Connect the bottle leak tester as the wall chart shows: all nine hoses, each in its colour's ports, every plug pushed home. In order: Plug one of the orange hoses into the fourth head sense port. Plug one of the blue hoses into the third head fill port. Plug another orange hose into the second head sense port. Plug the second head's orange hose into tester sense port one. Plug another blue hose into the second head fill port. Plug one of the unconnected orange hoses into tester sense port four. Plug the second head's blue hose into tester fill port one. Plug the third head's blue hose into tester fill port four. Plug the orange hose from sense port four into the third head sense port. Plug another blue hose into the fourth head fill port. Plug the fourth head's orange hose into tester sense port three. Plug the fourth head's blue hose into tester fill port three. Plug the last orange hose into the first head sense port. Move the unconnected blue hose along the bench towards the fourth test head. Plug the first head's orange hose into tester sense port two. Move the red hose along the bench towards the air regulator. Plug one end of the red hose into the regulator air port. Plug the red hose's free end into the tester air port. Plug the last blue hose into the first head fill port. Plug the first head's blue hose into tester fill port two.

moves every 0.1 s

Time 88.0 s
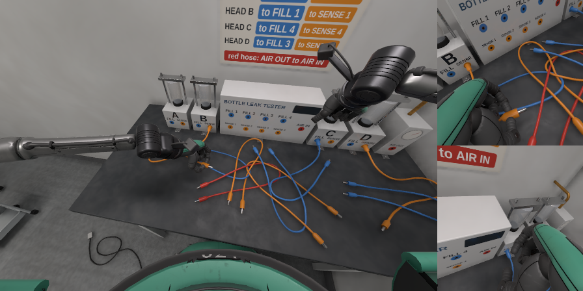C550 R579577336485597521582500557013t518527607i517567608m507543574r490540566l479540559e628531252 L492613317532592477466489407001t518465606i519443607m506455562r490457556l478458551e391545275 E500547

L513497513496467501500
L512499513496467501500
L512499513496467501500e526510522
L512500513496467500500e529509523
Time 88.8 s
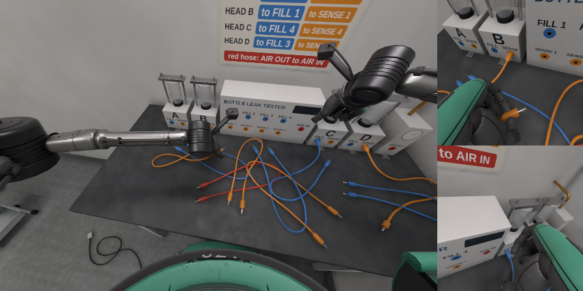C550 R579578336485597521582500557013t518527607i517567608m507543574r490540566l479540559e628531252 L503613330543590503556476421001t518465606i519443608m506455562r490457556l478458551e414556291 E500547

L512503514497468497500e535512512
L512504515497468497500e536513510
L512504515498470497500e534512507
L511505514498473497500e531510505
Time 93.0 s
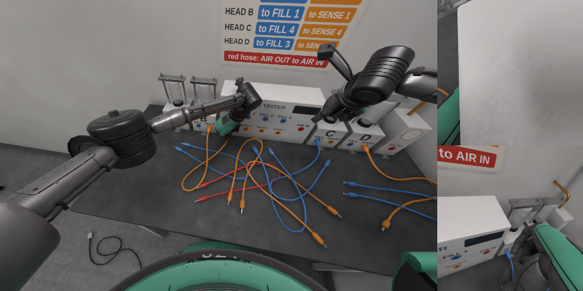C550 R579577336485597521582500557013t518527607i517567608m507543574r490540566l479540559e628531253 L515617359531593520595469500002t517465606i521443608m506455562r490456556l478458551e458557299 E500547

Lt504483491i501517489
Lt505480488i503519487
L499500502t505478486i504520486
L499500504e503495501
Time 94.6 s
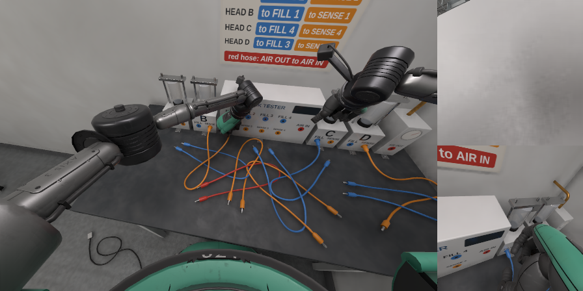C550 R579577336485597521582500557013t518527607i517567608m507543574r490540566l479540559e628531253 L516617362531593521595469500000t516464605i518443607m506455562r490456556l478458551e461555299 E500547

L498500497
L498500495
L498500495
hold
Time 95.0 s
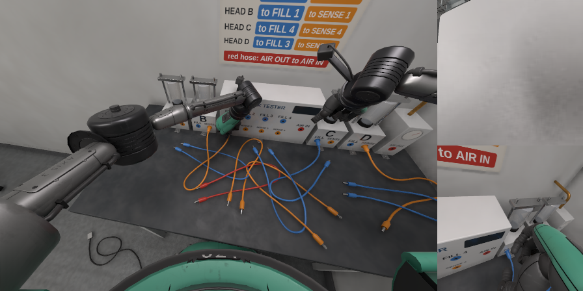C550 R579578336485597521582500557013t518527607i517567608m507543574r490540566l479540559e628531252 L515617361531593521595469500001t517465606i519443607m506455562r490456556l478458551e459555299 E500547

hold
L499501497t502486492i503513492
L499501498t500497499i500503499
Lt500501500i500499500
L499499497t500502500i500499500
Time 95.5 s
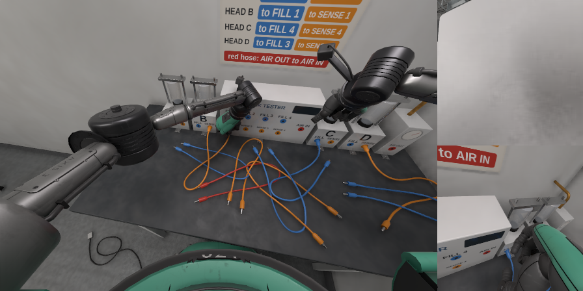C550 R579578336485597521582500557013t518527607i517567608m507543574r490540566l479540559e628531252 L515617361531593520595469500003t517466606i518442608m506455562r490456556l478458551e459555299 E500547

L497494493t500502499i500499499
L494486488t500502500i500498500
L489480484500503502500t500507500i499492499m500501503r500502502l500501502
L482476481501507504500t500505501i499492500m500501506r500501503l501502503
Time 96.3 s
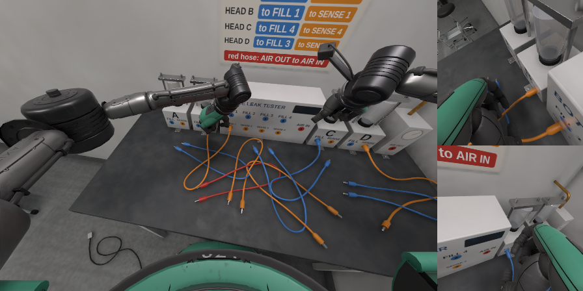C550 R579577336485597521582500557013t518527607i517567608m507543574r490540566l479540559e628531252 L501600350525595518596479480014t517473607i517433607m506456571r490459562l478461556e435547301 E500547

L459462500505521510500r500500502e457475492
L462465504505519509500r500500502l500500502e462477490
L466471506504515507500e468481489
L470477506503512505500r500501501l501500501e471486488
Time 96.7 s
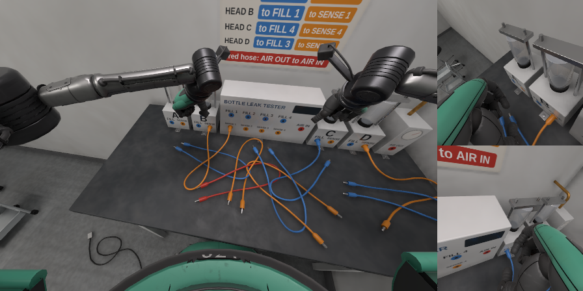C550 R579578336485597521582500557013t518527607i517567608m507543574r490540566l479540559e628531252 L483584351516597519586496449014t517473607i517433608m506456574r490459565l478461559e418537297 E500547

L474481506503508504500r500501501
L478487503502504502500
L487493501
L495498500
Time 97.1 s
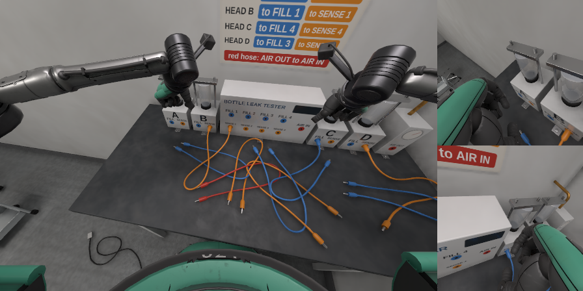C550 R579577336485597521582500557013t518527607i517567608m507543574r490540566l479540559e628531252 L474578353515597521582500443014t517473607i517433608m506456574r490460566l479461559e410534292 E500547

hold
hold
B500501502
B497507510
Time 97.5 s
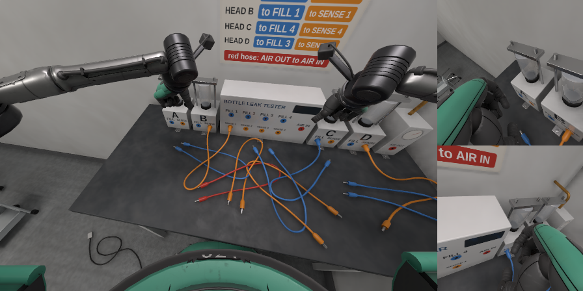C550 R579577336485597521582500557013t518527607i517567608m507543574r490540566l479540559e628531252 L473578353515597521582500443014t517473607i517433608m506456574r490460566l479461559e410534292 E500547

B491517524
B486526539
B484532547
B484532547
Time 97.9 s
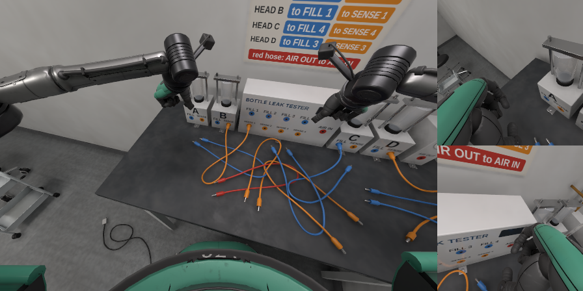C550 R579577336485597521582500557013t518527607i517567608m507543574r490540566l479540559e628531252 L473578353514597521582500443014t517473607i517433608m506456574r490460566l479461559e410534292 E500547

B486527539
B491516524
hold
hold
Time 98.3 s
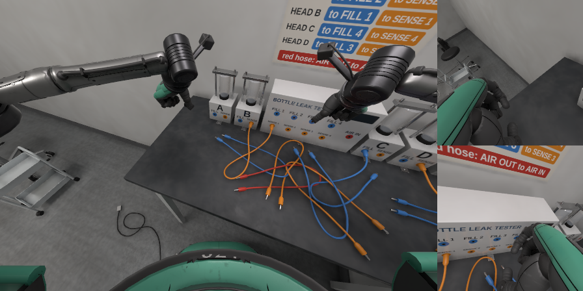C550 R579577336486597521582499557013t518527607i517567608m507543574r490540566l479540559e629531253 L474578353515596521582500443014t517473607i517433608m506456574r490460566l479461559e411534293 E500547

hold
L499500501
L496499499500500500500
hold
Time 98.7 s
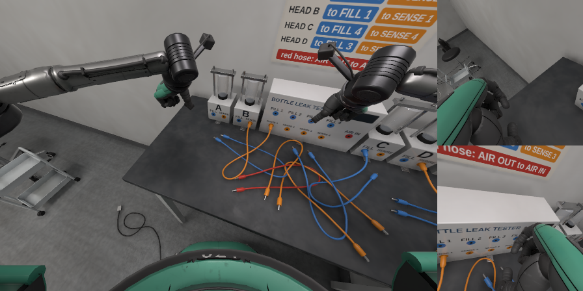C551 R579577336485597521582500557013t518527607i517567608m507543574r490540566l479540559e627531252 L473578353515597521582500443014t517473607i517433608m506456574r490460566l479461559e410534292 E500547

hold
hold
hold
hold
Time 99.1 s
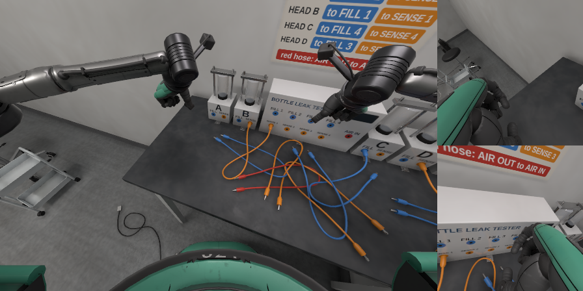C550 R579577336485597521582500557013t518527607i517567608m507543574r490540566l479540559e628531252 L473578353514597521582500443014t517473607i517433608m506456574r490460566l479461559e410534292 E500547

R505509496501503500500 L486500500
R512520493502507501500 L473499501
R516529491502509502500 L467499502
R517535491503511502500 L467499502
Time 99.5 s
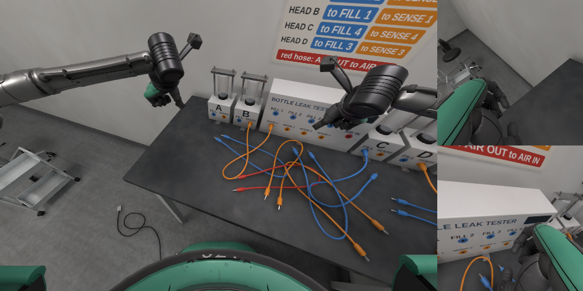C550 R583585334486596524587500550013t518527607i517567608m507543574r490540566l479540559e629533249 L464577354514597521582500443014t517473607i517433608m506456574r490460566l479461559e404535288 E500547

R517541492504513502500 L470499502
R517544492504514501500 L476499502500501500500
R516542492503513501500 L486500501
R514539492503511501500 Le497497497
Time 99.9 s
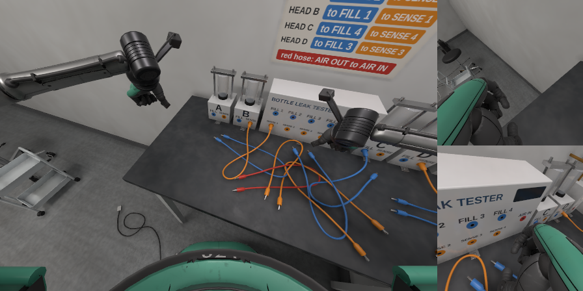C550 R590601331489594531594500535013t518527607i517567608m507543574r490540566l479540559e629537248 L455577354515597521582500442014t517473607i517433608m506456574r490460566l479461559e397535282 E500547

R512535493503509501500 L500500500
R510531495502508501500
R508526496501505500500
R506521497
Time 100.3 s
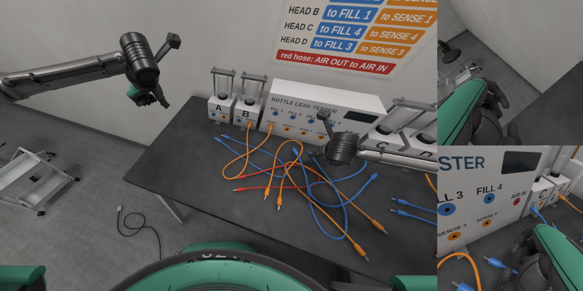C550 R595617329492593536598500522013t518527607i517567608m507543574r490540566l479540559e629540249 L454577354515597521582500442014t517473607i517433608m506456574r490460566l479461559e396534282 E500547

R503511498500501500500
R501503499
hold
hold
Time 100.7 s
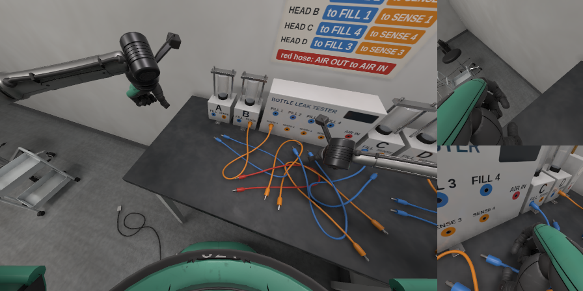C550 R596620328492593536598500521013t518527607i517567608m507543574r490540566l479540559e628541250 L454577354515597521582500442014t517473607i517433608m506456574r490460566l479461559e397534282 E500547

R499503506500501500500e497498510
R499506512
R499509514501502500500
R499512510
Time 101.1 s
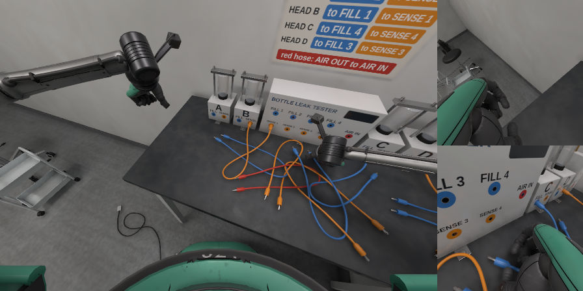C550 R595623333493593537598500518013t518527607i517567608m507543574r490540566l479540559e627541255 L454577354515597521582500442014t517473607i517433608m506456574r490460566l479461559e397534282 E500547

R500513507500502500500
R500512504
R500510502
R500508501
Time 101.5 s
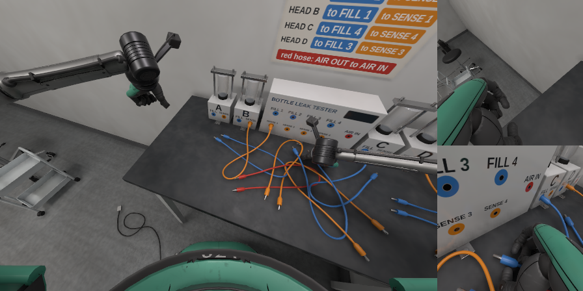C550 R595627335493593537599500517013t518527607i517567608m507543574r490540566l479540559e625542259 L454577354515597521582500442014t517473607i517433608m506456574r490460566l479461559e397534282 E500547

hold
hold
Rt499502500i500497500
Rt500504500i501495500
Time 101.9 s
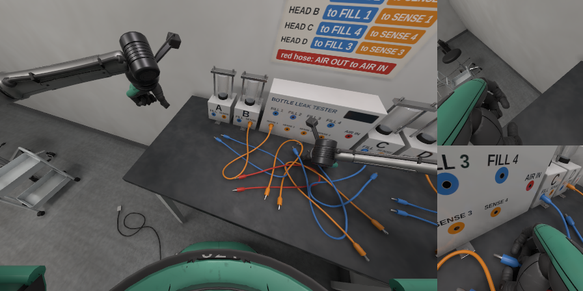C550 R595628335493593537599500517012t518528606i517567608m507543574r490540566l479540559e625543259 L454577354515597521582500442014t517473607i517433608m506456574r490460566l479461559e397534282 E500547

hold
Rt500503500i501495500
Ri500495500
Rt499502500i500495500
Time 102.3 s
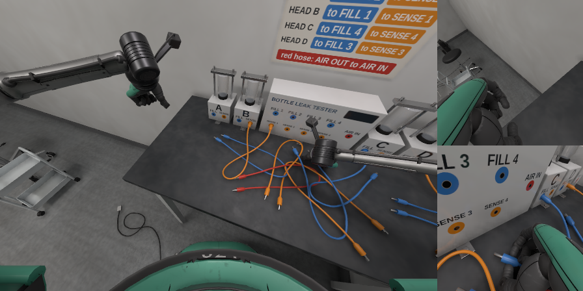C550 R595628335493593537599500517005t518532606i518559608m507543574r490540566l479540559e625543259 L454577354515597521582500442014t517473607i517433608m506456574r490460566l479461559e397534282 E500547

Rt499503500i500495500
Rt500503499i501497499
Rt501512494i502489493m500500498r500500498l500500498
Rt502520488i504482487m500500497r500500497
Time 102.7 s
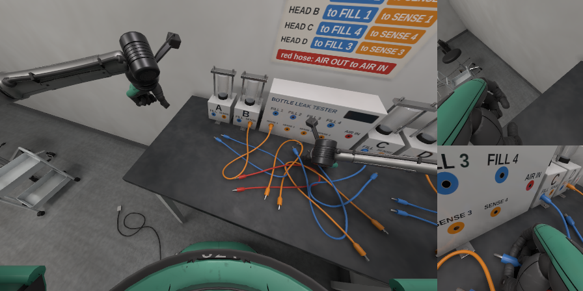C550 R596628335493593537599500517002t518534606i518557607m507543573r490540565l479540559e625543259 L454577354515597521582500442014t517473607i517433608m506456574r490460566l479461559e397534282 E500547

Rt502521488i504480487m500500497l500500497
Rt502516492i503484491m500500497r500500497
Rt501512494i502488494m500500497r500500497l501501498
Rm500500497r500500497l501501498
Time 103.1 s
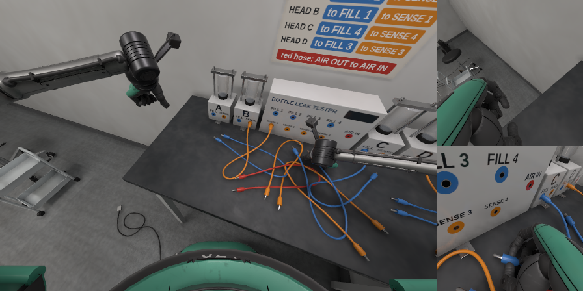C550 R595628335493593537599500517001t518535605i521557607m507543568r491540561l479540555e625543259 L454577354515597521582500442014t517473607i517433608m506456574r490460566l479461559e397534282 E500547

R500501500t501511494m500500497r500500497l500501498
Rt501511495i499488494m500500497l500500498
Rt502513493i500486492m500500497r500501497l500500498
Rt502516491i499484490m500500497l500500498
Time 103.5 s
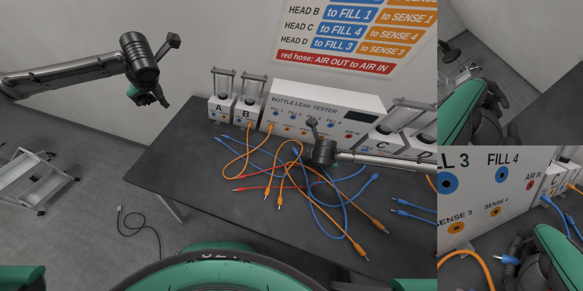C550 R595628335493593537599500517001t517535605i519557607m507544565r491541557l479541552e625543259 L454577354515597521582500442014t517473607i517433608m506456574r490460566l479461559e397534282 E500547

Rt502518490i501482488m500501498l500501498
Rt503520488i504481487r499501499
R500500500t503522486i504479485m500501499
R498494500r499502499
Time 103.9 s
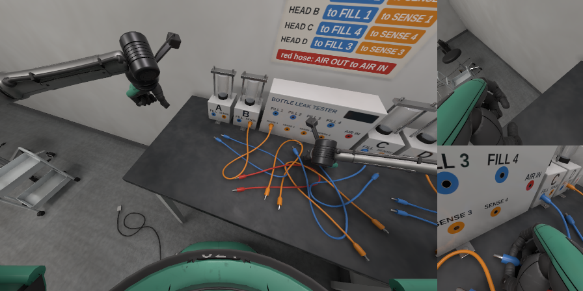C550 R595628335493593537599500517001t517535605i519557607m507545563r490541556l478542551e625543259 L454577354515597521582500442014t517473607i517433608m506456574r490460566l479461559e397534282 E500547

R497486501t503521487
R491477503t503517490i504483489m500501499l500500499
R484472504t502512493i503487492m500501498r500501499l500501499
R473471507t501509495i502489494m500500499
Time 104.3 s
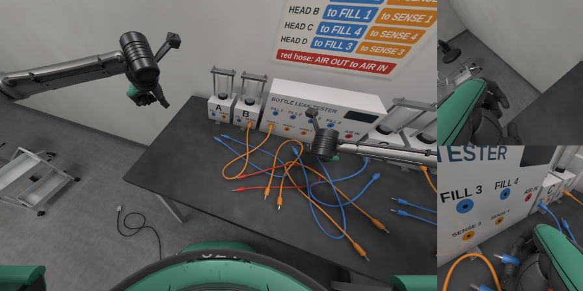C550 R591620336493593537599500517001t517535605i518557607m507546561r490543555l478542550e625541259 L454577354515597521582500442014t517473607i517433608m506456574r490460566l479461559e396534282 E500547

R464472509t501512494i502487493e488495524
R454476512500503501500t501514493i503485491m500500501l500499501e480494536
R448480513500507502500t501511494i501487492e471497544
R443486514499511504500i499488493e462502548
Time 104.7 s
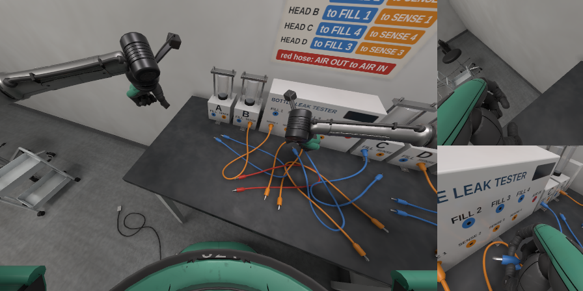C550 R573609340494592538599501512001t515535605i522557608m507546562r490543555l478542550e617539273 L454578354515597521582500442014t517473607i517433608m506456574r490460566l479461559e396534282 E500547

R442492515499513505500t504514492i500486491e457506546
R442499515499515506500t504516491i498484490r500500501e453510541
R442503516500517507500t505519489i501482487e449523534
R444506518501517507500t505521487i504480485e447546522
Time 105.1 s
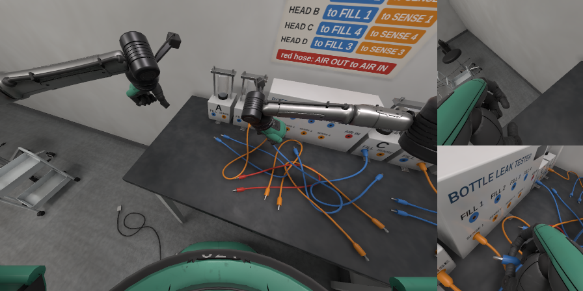C550 R545608348495592538598511487001t516535605i519557607m507546562r490543556l478542551e597545291 L454577354515597521582500442014t517473607i517433608m506456574r490460566l479461559e397534282 E500547

R448512518501516506500t505522486i504479484e445560511
R456517517501515506500e445553503
R462520517501514505500i505479485e448538500
R470519517502512504500e454525498
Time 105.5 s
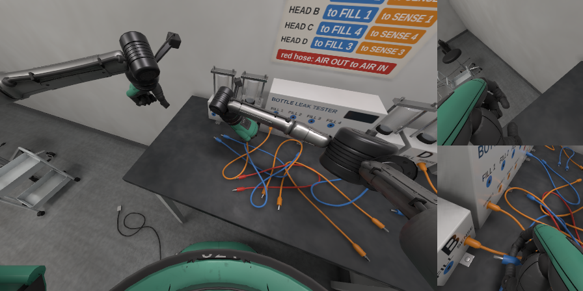C550 R526615355496592539592519465001t516535605i519557607m507546562r490543556l478542551e573565294 L454577354515597521582500442014t517473607i517433608m506456574r490460566l479461559e397534282 E500547

R477518516503509503500e461516497
R486515516503505502500e472506498
R494512516502502501500e481500501
R499507512
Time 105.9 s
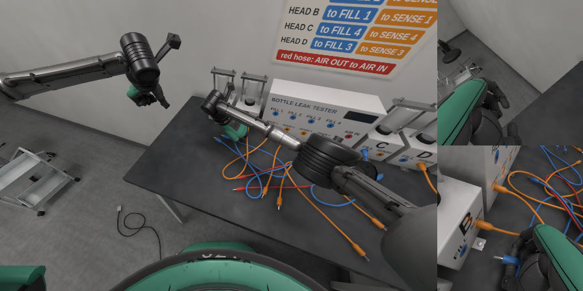C550 R521622361496591540588522458001t516535605i519557607m507546562r490543556l478542551e559570294 L454578354515597521582500442014t517473607i517433608m506456574r490460566l479461559e397534282 E500547

hold
Rt505521487i505480486
Rt504517490i504483489r500500499l501501499
Rt503512493i503487492m500500499r500501498l500501499
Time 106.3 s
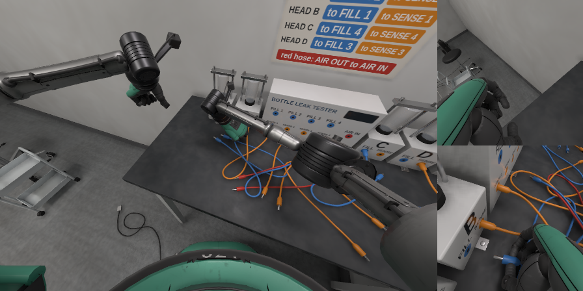C550 R521622362496591541589522459001t516535605i519557607m507546562r490543555l478542550e558569294 L454577354515597521582500442014t517473607i517433608m506456574r490460566l479461559e397534282 E500547

Rt502509495i502490494
Rr499500500
Ri502489494m500500501r500499501
Rt503510495i502488494l501499501
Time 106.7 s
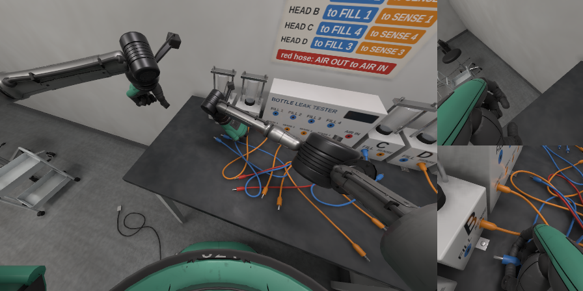C550 R521622362496591541589522459002t516535605i518557608m507546562r490543555l477543550e558569294 L454577354515597521582500442014t517473607i517433608m506456574r490460566l479461559e397534282 E500547

hold
hold
hold
R501499507499503500500
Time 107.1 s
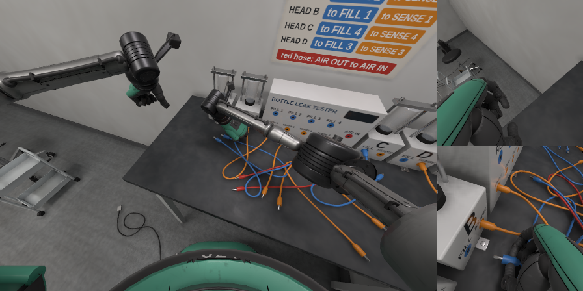C550 R521622362496591541588522459002t516535606i518557608m507546562r490543556l478542551e558569294 L454577354515597521582500442014t517473607i517433608m506456574r490460566l479461559e397534282 E500547

R502498514499505501500
R502498516499506501500
R502498515499505500500
R503498513499503500500
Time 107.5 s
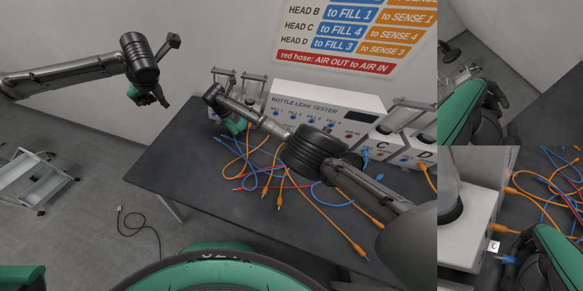C550 R522621369499592539585522452002t516535606i518557608m507546562r490543556l478542551e551565296 L454577354515597521582500442014t517473607i517433608m506456574r490460566l479461559e397534282 E500547

R504499510e491489504
R503499508e495490503
R503499507e496492503
R502499506e495493502
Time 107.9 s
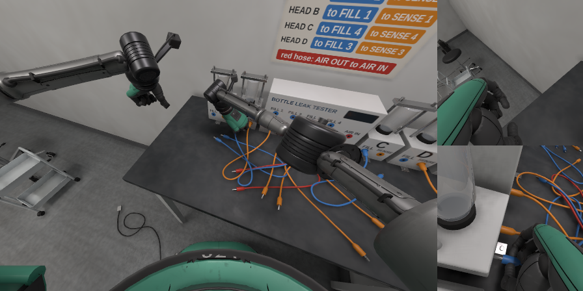C550 R523621372499592539585522451002t516535606i519557608m507546562r490543556l478542551e548561297 L454577354515597521582500442014t517473607i517433608m506456574r490460566l479461559e397534282 E500547

R502500505e495494501
R502499503
Rt503513494i503486492
Rt503515492i503484490
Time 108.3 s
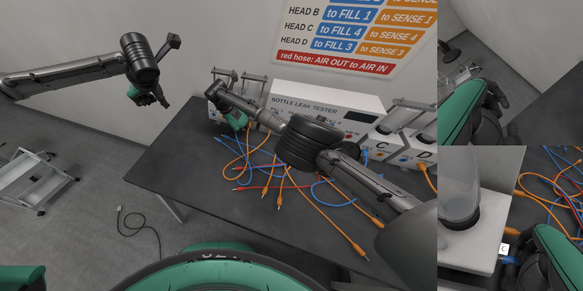C550 R523621374499592539585522451002t516535605i518557608m507546562r490543556l478542551e546559297 L454578354515597521582500442014t517473607i517433608m506456574r490460566l479461559e397534282 E500547

Rt504518490i504482488
Rt505520488i505480486
R501500502t506522486i505478484
R501500504t506523486
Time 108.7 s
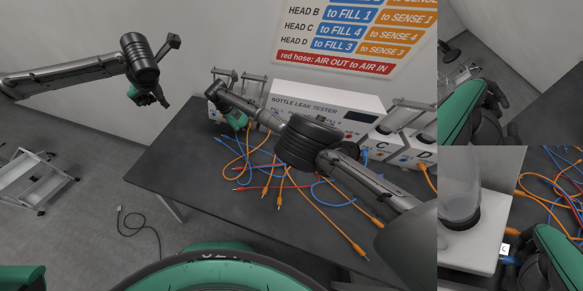C550 R523621374499592539585522451001t515535605i519557608m507546562r490543556l478542551e546559297 L454578354515597521582500442014t517473607i517433608m506456574r490460566l479461559e397534282 E500547

R502500506
R503500507
R502500507
R502499508
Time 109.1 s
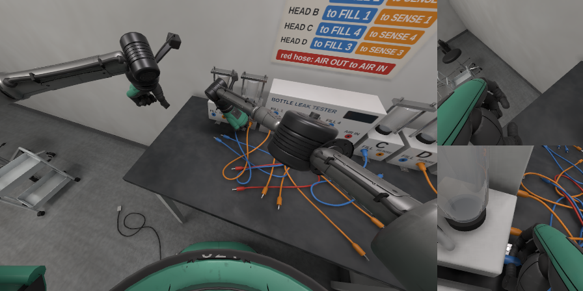C550 R524622376499592539584522451001t515536605i518557608m507546562r490543556l478542551e542557298 L454577355515597521582500442014t517473607i517433608m506456574r490460566l479461559e397534283 E500547

R502499509
R503499509
R502499507
R502500507
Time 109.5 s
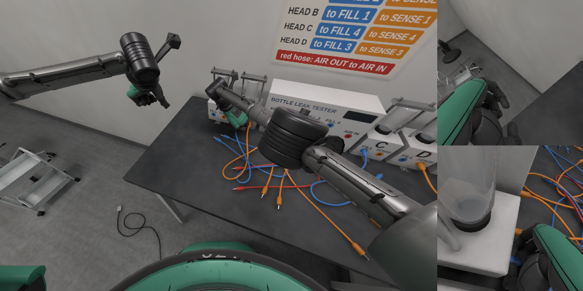C550 R524622378499592539584522451000t514537604i518558608m507546562r490543556l478542551e536555297 L454577355515597521582500442014t517473607i517433608m506456574r490460566l479461559e397535283 E500547

R502499506
Re501498501
R502499504
R501499500
